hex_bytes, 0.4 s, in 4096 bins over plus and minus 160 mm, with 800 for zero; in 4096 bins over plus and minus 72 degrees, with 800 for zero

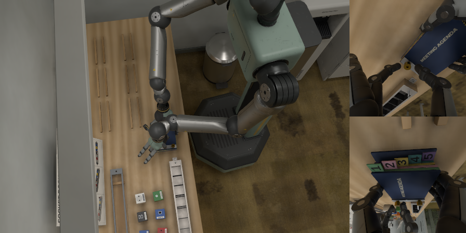R -60 1728 537, 3 89 -45, 99 3 13, 99, tips 0 -61 145, 23 54 147, 0 56 147, -23 56 146. L -88 1695 446, -2 100 -3, 76 4 65, 30, tips 0 24 145, 23 -103 129, 0 -23 147, -23 -102 129. Base. Camera 1758, -1 94 33, 100 1 0

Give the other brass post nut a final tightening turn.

7ED8057DB80080080032D8007337E68008427F48008687F48008687F47727D860D83E81B7FFB958008238088008008008007DA7FF800800800800800800
